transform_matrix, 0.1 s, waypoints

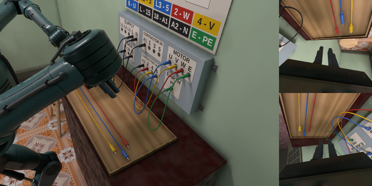R 437 -121 1022, 46 -42 -78, 81 56 18, 17. L 439 256 968, 46 40 -79, -81 56 -18, 17. Base. Camera 190 -631 1465, 45 64 -62, 84 -54 5
right matrix: -0.368 0.807 0.461 0.437 0.713 0.564 -0.417 -0.121 -0.596 0.176 -0.783 1.022; gripper: 0.017
left matrix: -0.371 -0.809 0.457 0.439 -0.724 0.560 0.404 0.256 -0.582 -0.181 -0.793 0.968; gripper: 0.017
base: 0.000 0.000 0.000

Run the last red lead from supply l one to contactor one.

right matrix: -0.241 0.919 0.312 0.429 0.750 0.380 -0.541 -0.173 -0.616 0.103 -0.781 0.974
left matrix: -0.240 -0.918 0.316 0.432 -0.753 0.382 0.535 0.251 -0.612 -0.110 -0.783 0.942
base: 0.000 0.000 0.001
